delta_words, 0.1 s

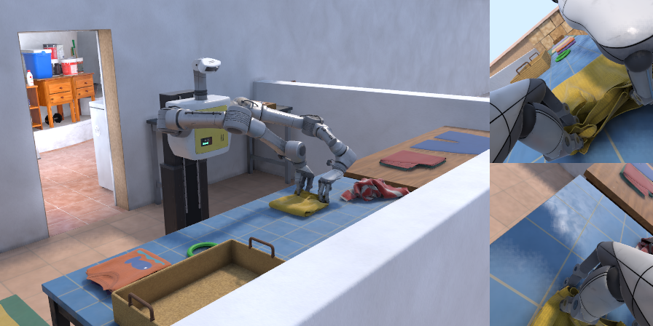R 244 783 2159, -17 97 -17, 68 24 69, 0, tips 17 39 134, 25 55 135, 2 54 136, -11 50 131. L 336 783 2061, -17 97 -17, 68 24 69, 1, tips 17 -39 135, 25 -55 136, 10 -58 136, -11 -52 132. Base. Camera 810, -1 28 96, 100 3 0

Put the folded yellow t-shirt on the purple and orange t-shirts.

R left 2 up 21 near 1 tipaway 2 tipright 2t505539480i495480490m504487493r500501501 L left 2 up 20 near 2 tipaway 2 tipright 2 close 1t505461480i493524488m496514493r500501500 B500500500
